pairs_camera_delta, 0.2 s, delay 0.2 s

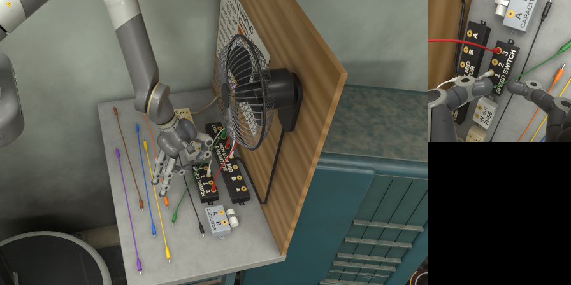R -56 66 1432, 37 65 66, -81 58 -11, 20, tips 0 -22 157, 30 124 157, 0 21 160, -30 124 157. Base. Camera 1211, 7 -68 -73

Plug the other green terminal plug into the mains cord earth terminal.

position x=-24 y=+45 z=-23 rotation rx=-1.1 ry=+1.9 rz=+15.5 grip=+1 thumb thumb_x=+0 thumb_y=+0 thumb_z=+0 index index_x=+0 index_y=+1 index_z=+0 middle middle_x=+0 middle_y=+0 middle_z=+0 ring ring_x=+0 ring_y=+0 ring_z=+0 | base forward=+0 left=+0 turn_left=+0.0
